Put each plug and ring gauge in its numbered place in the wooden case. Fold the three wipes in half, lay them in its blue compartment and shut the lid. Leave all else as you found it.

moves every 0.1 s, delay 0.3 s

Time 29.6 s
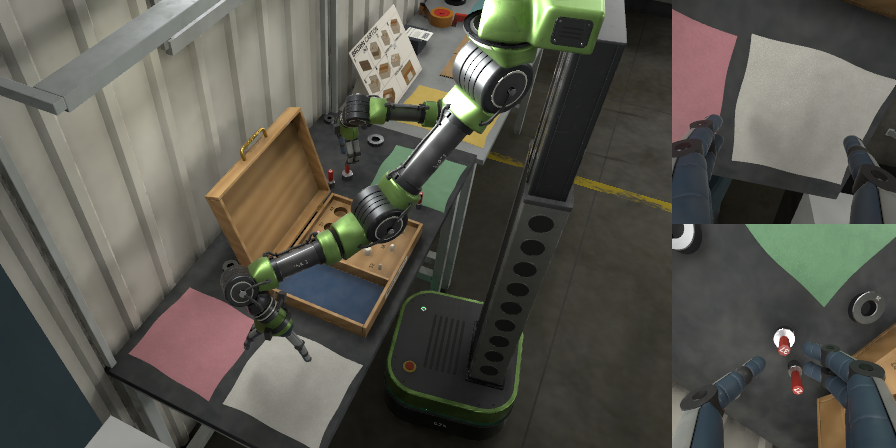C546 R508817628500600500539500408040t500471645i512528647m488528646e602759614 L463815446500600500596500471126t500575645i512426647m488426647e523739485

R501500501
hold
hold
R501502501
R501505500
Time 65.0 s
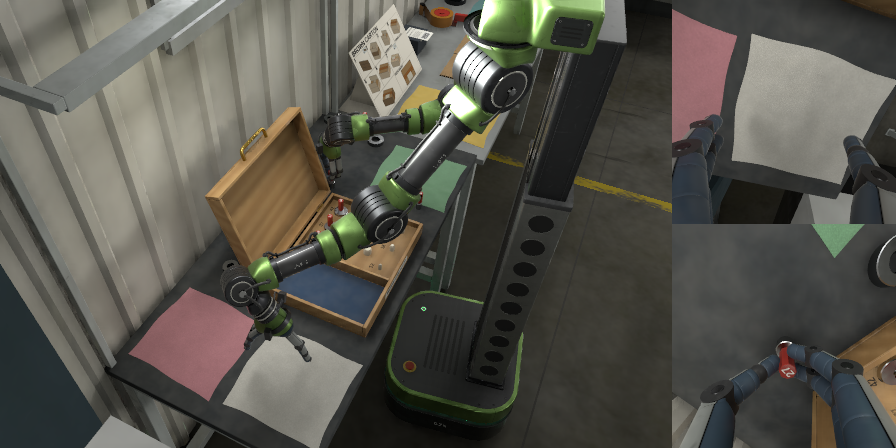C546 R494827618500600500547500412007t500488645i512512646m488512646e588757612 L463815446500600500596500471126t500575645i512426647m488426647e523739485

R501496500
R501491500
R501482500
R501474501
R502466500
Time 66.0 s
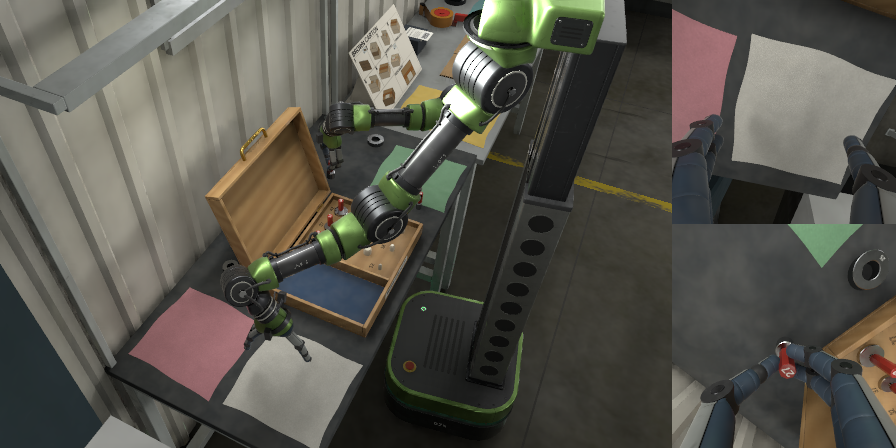C546 R495814617500600500546500411006t500488645i512511646m488512646e590757612 L463815446500600500596500471126t500575645i512426647m488426647e523739485

R541495466
R542498464
R540499462
R534500459
R524500455
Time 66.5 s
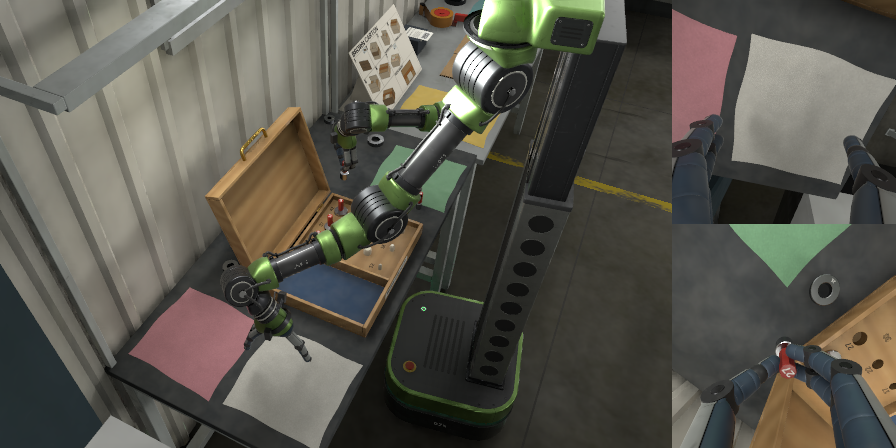C546 R507809606500600501546501411005t500488644i512511646m488511646e598759612 L463815446500600500596500471126t500575645i512426647m488426647e523739485

R513500451
R504501450
R499503452
R498508461
R498513471
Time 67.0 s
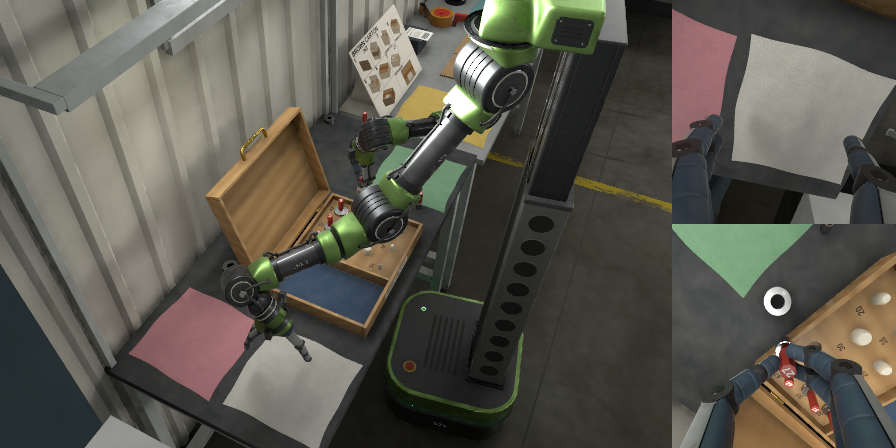C546 R518809588500600501546501411005t500488644i512511646m488511646e604759612 L463815446500600500596500471126t500575645i512426647m488426647e523739485

R500516484
R501518493
R501515498
R500511500
hold
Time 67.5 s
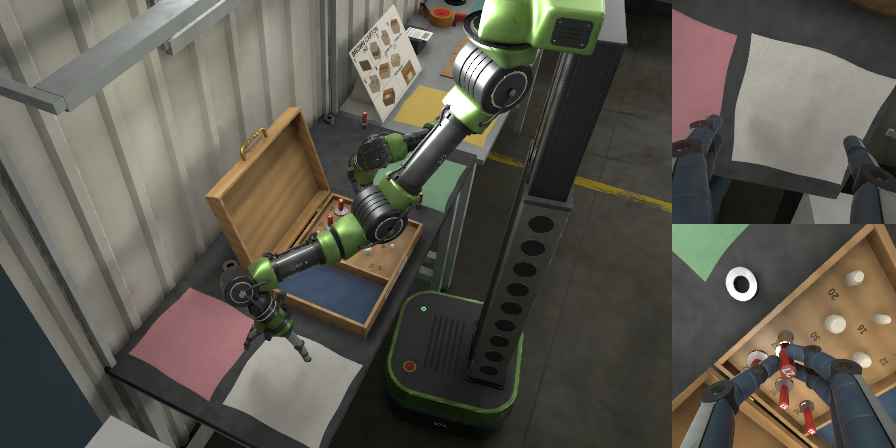C546 R517814574500600501546501411005t500488644i512511646m488511646e597758607 L462815446500600500596500471126t500575645i512426647m488426647e523739485

hold
hold
hold
R502500501499500500500
R502501502
R502503503497500500500
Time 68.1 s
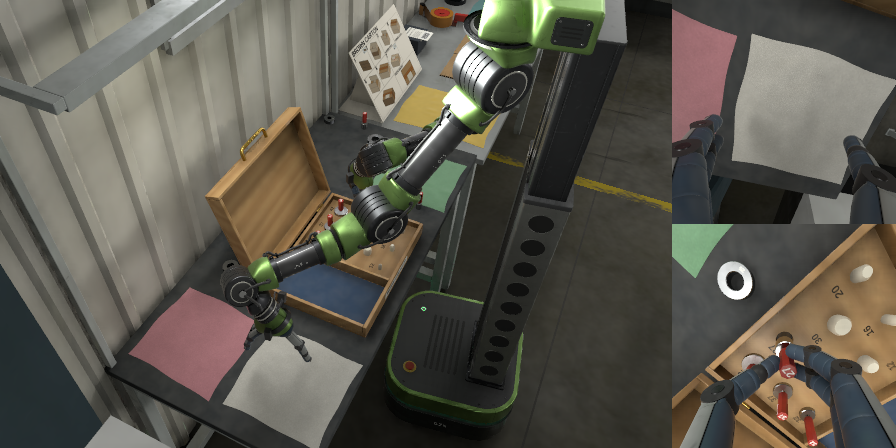C546 R517818573500600500546500411005t500488644i512511646m488511646e597758606 L462815446500600500596500471126t500575645i512426647m488426647e523739485

R502505503496500499500
R503505503
R503504502498500499500
R502502502
R502500501499500500500
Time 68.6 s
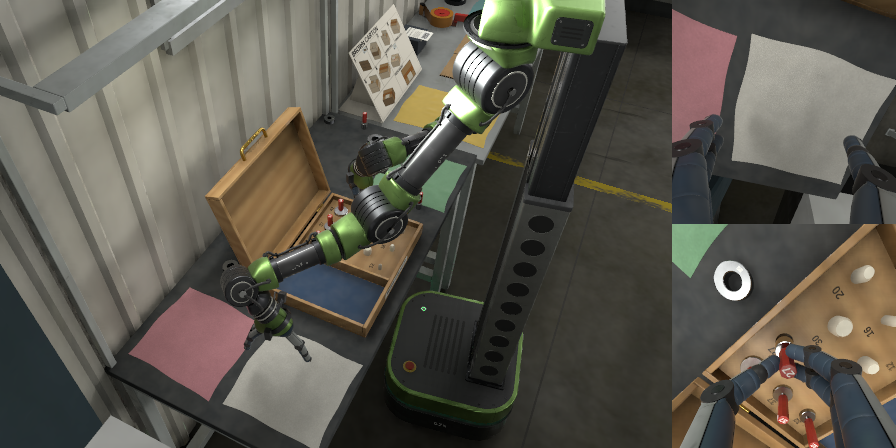C546 R517819574501600497546497411005t500488644i512511646m488511646e598758607 L463815446500600500596500471126t500575645i512426647m488426647e523739485

hold
R501499501
hold
Rt500512496m500489495
hold
hold
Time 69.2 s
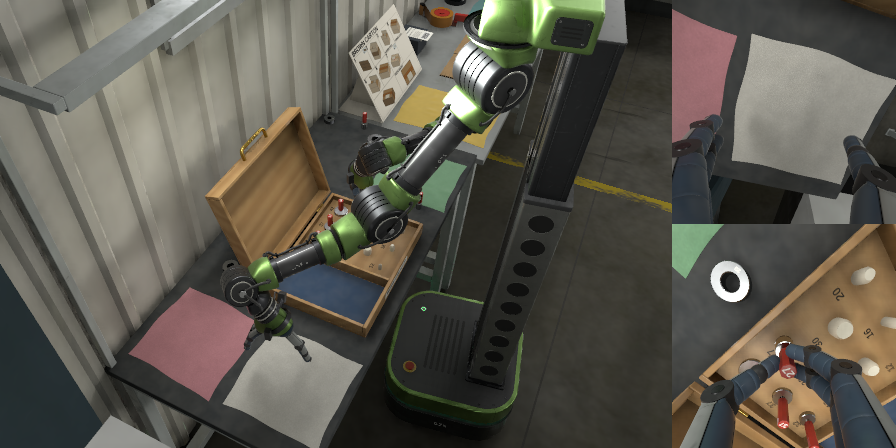C546 R517820574501600495546495411005t500488644i512511646m488511646e598759607 L463815446500600500596500471126t500575645i512426647m488426647e523739485

R502500500
R502501500
R501503501
R501504501
R501504501
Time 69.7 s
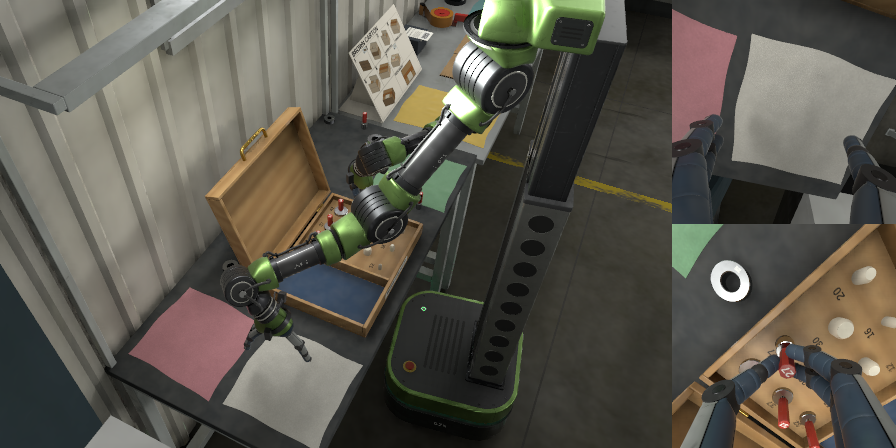C546 R517820574501600495546495411005t500488645i512511646m488511646e598759607 L463815446500600500596500471126t500575645i512426647m488426647e523739485

R501505500
R501505500
R501505500
R501504501
R501504501
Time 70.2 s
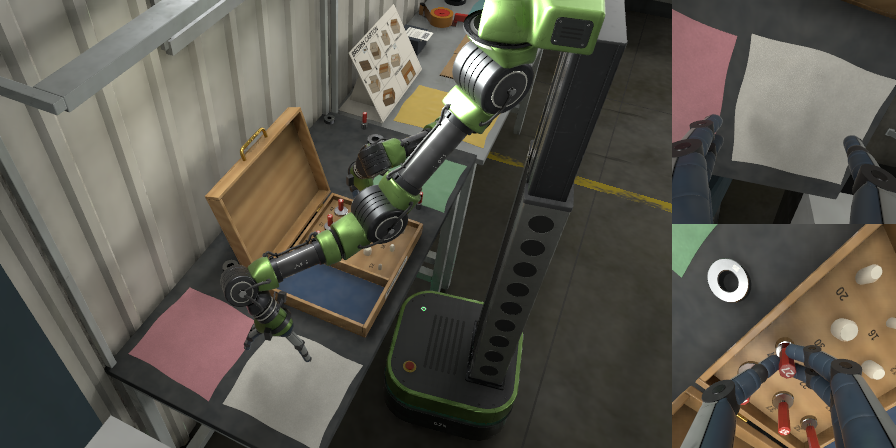C546 R517822574501600495546495411005t500488645i512510646m488511646e598759607 L462815446500600500596500471126t500575645i512426647m488426647e523739485

R501505501
R501505500
R501505500
R501504500
R502504501
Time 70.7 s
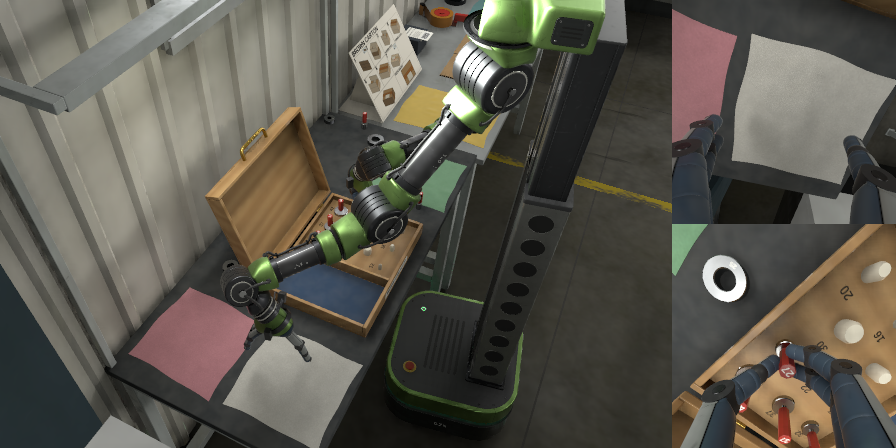C546 R517825574501600495546495411005t500488645i512510646m488511646e598759607 L463815446500600500596500471126t500575645i512426647m488426647e523739485

R501499501
hold
R501499501
hold
hold
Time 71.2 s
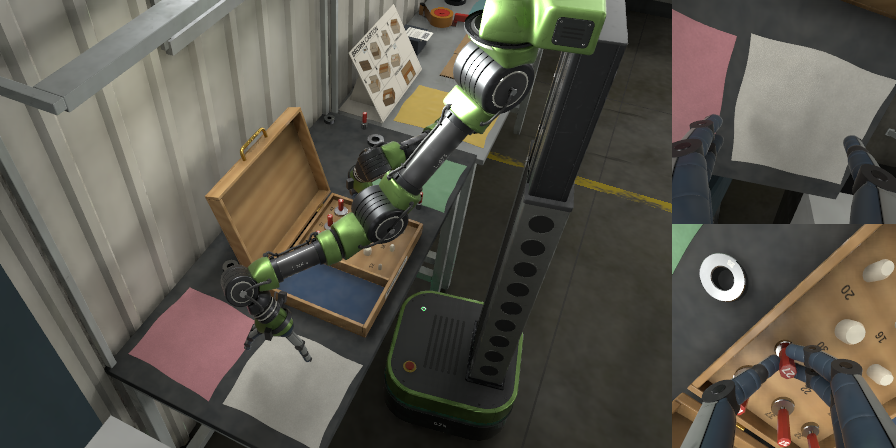C546 R517825574501600495546495411005t500489645i512511646m488511646e597758607 L463815446500600500596500471126t500575645i512426647m488426647e523739485

hold
R502500501t500509496i500492497m500492497
Rt500503499i500497499m500497499
Rt500499500i500501500m500501500
Rt500498500i500502500m500502500
Rt500497500i500503500m500503500
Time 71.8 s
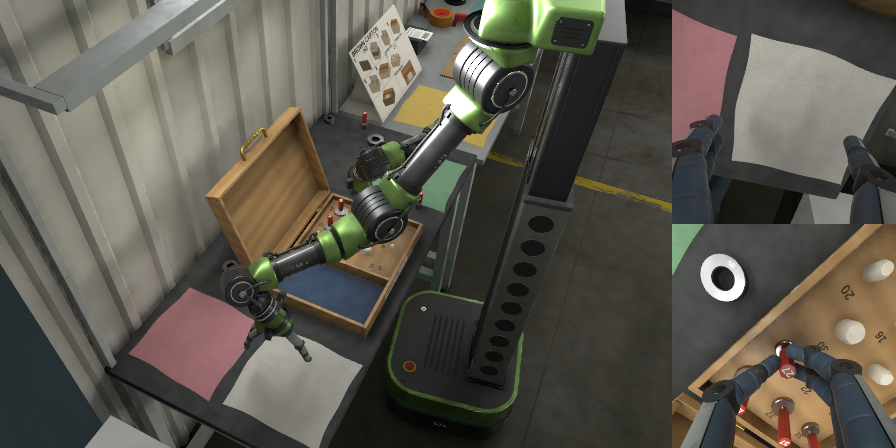C546 R517825574501600495546495411005t500488645i512511646m488511646e598759607 L463815446500600500596500471126t500575645i512426647m488426647e523739485

Rt500496500i500504500m500504500
Rt500487500i500514500m500513500
Rt500486500i500516500m500518500
Ri500512500m500512500
Rm500505500
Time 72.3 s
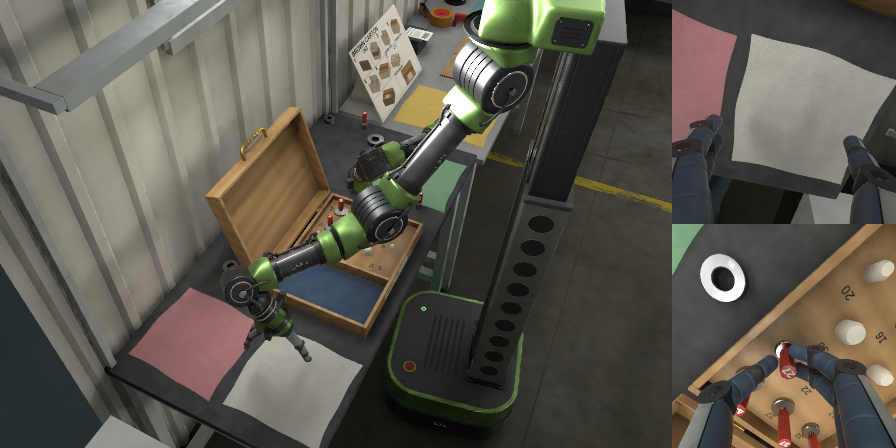C546 R517825574501600495546495411018t500482645i512517646m488517646e598759607 L462815446500600500596500471126t500575645i512426647m488426647e523739485

Ri500501500
Rm500499500
hold
R501496500
R501492500
R501486501
R502481501
